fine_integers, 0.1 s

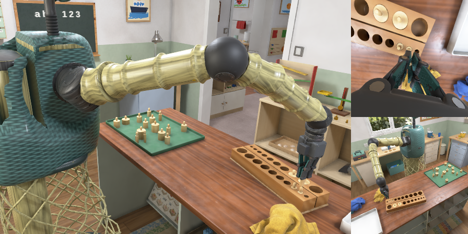R 696 -741 150, -1 1 -100, -20 -98 -1, 5. Base. Camera -284 -1191 727, 57 74 -36, 80 -60 3
69640,-74139,14967,-31123,3146,197,496,0,0,0

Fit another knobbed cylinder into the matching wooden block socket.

70042,-76475,13604,-31244,3294,140,0,2,0,-4
